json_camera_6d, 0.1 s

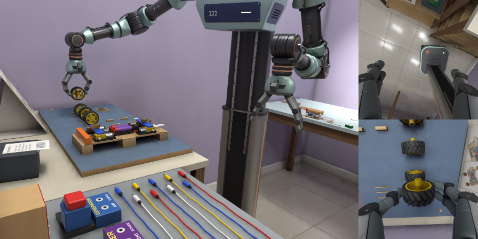R -476 -129 1307, -4 96 27, -83 12 -55, 58, tips 0 -37 145, 12 38 146, -12 38 146. L 307 6 891, -4 96 26, -80 -19 56, 126, tips 0 75 145, 12 -74 147, -12 -74 147. Base. Camera 379, 4 -96 -27
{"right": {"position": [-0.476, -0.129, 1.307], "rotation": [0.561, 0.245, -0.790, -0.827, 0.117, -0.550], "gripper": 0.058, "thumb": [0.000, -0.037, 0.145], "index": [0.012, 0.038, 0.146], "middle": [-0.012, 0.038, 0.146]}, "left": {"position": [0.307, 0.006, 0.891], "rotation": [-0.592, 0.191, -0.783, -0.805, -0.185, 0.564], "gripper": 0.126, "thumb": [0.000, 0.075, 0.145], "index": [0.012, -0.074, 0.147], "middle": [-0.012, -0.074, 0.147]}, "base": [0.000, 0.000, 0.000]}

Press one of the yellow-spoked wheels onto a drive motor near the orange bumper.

{"right": {"position": [-0.454, -0.114, 1.258], "rotation": [0.561, 0.241, -0.792, -0.827, 0.118, -0.550], "gripper": 0.043, "thumb": [0.000, -0.004, 0.134], "index": [0.012, 0.010, 0.139], "middle": [-0.012, 0.010, 0.139]}, "left": {"position": [0.307, 0.006, 0.890], "rotation": [-0.592, 0.191, -0.783, -0.805, -0.187, 0.564], "gripper": 0.126, "thumb": [0.000, 0.075, 0.145], "index": [0.012, -0.074, 0.147], "middle": [-0.012, -0.074, 0.147]}, "base": [0.000, 0.000, 0.000]}
